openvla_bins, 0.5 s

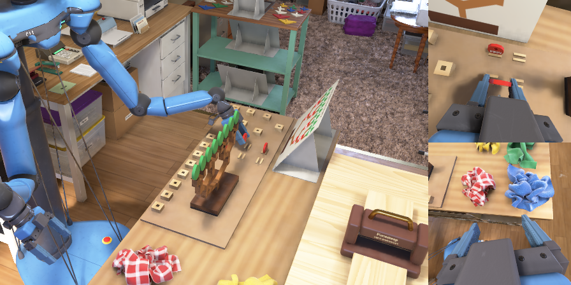R -455 302 1330, 60 70 39, -14 58 -80, 94. L 128 -17 1968, 53 80 29, -39 53 -75, 45. Base. Camera 1204, 3 -81 -59

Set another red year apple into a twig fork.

128 128 128 128 128 128 255 73 123 56 128 129 128 94 128 128 128
